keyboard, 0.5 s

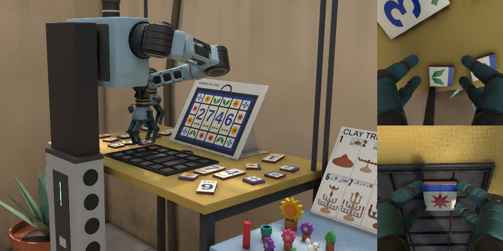R -171 397 1792, 1 100 -1, 74 0 68, 45, tips 19 -30 131, 19 31 131, -19 30 131, -19 -31 131. L -174 395 2185, 0 100 1, -85 0 -52, 61, tips 19 38 131, 19 -39 131, -19 -39 131, -19 39 131. Base. Camera 442, 0 19 98, 100 -1 0

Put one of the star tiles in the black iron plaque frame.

R> a1 s1 x15
